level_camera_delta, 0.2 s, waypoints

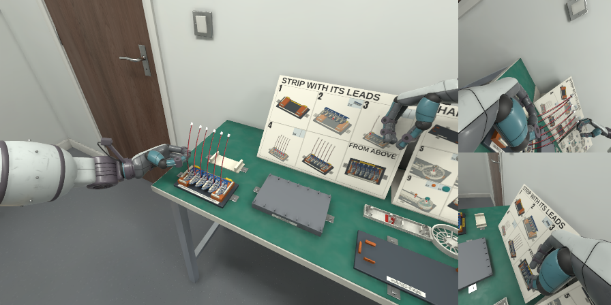R 438 328 480, -22 95 -22, -22 17 96, 15, tips 21 40 153, 30 75 154, 6 75 154. L -124 433 526, 97 -7 -25, -26 -27 -93, 0, tips 24 -50 133, 28 -65 134, 9 -55 84. Base. Camera 525, 0 61 79, 100 0 0

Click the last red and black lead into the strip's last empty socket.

R500500500500500500499t500500500i500501500m500500500 L500502500t501498499i500502499m500500500 B500500500
